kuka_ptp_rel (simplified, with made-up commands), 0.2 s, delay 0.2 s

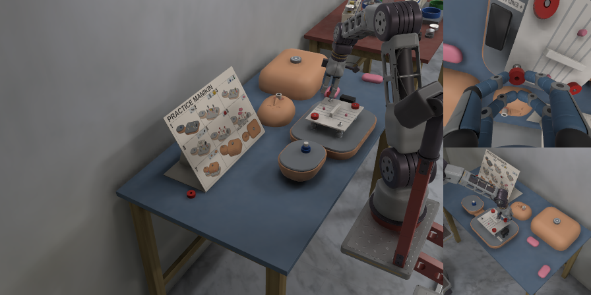R joints 47 23 101 13 52 -166, 725 -377 142, 18 6 -98, -37 93 -1, 23, tips 18 -19 147, 18 20 147, -18 6 143, -18 -7 142. Torso joints 311. Base. Camera 129 1196 1108, 47 -65 -60, -83 -55 -5

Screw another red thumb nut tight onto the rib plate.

PTP_REL {A1 0.02, A2 0.19, A3 0.35, A4 0.10, A5 -0.53, A6 -0.17}
GRIP(7.9)
